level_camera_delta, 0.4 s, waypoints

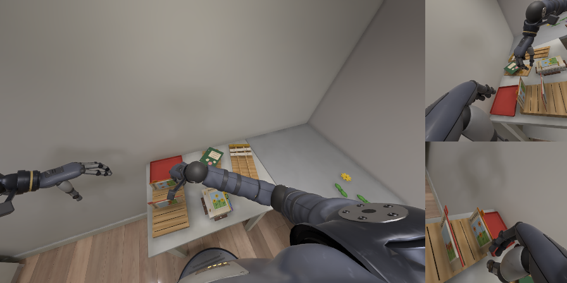R -150 607 305, -2 100 4, -79 -4 62, 12, tips 15 33 124, 24 60 125, 6 60 125, -10 41 66, -21 39 60. L -434 490 234, 23 97 8, -64 21 -74, 96, tips 15 12 123, 21 -106 124, 4 -106 125, -13 -107 122, -28 -104 102. Base. Camera 771, 0 74 68, 100 0 0

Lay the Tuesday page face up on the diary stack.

R424501530501556502501t500500500i500501500m500500500r500500500l500500501 L500500500 B500500500
